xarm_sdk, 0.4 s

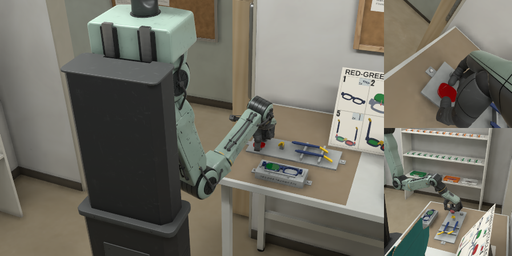R 623 -115 23, 0 0 -100, 100 8 0, 16, tips 22 31 129, 23 80 131, 8 53 83, -13 48 74. Base. Camera -936 -525 1078, 78 35 -52, 38 -92 -4
arm.set_servo_cartesian([623.0, -115.0, 22.6, -180.0, 0.1, 94.3])
arm.set_gripper_position(117)
arm.move_thumb(22.4, 31.2, 129.0)
arm.move_index(23.1, 79.7, 131.0)
arm.move_middle(7.9, 52.7, 83.0)
arm.move_ring(-13.4, 48.1, 74.3)
base.move(0.0, 0.0, 0.0)

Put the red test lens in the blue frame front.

arm.set_servo_cartesian([594.7, -147.7, 53.4, -180.2, 0.2, 92.4])
arm.set_gripper_position(7)
arm.move_thumb(22.3, 34.3, 127.6)
arm.move_index(23.5, 75.1, 129.5)
arm.move_middle(7.9, 52.7, 79.1)
arm.move_ring(-13.4, 48.5, 71.4)
